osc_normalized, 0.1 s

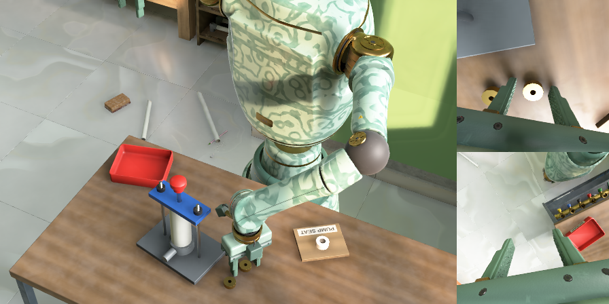R 258 -398 335, 0 0 -100, 0 100 0, 62. L 515 246 12, 1 0 -100, -94 33 0, 52. Base. Camera 1299 879 1394, -53 -47 -70, -67 74 1

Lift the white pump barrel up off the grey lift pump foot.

[0.000, 0.000, 0.000, 0.000, 0.002, 0.007, -0.12, 0.001, 0.000, 0.008, 0.000, 0.000, 0.000, 0.05, 0.000, 0.000, 0.000]
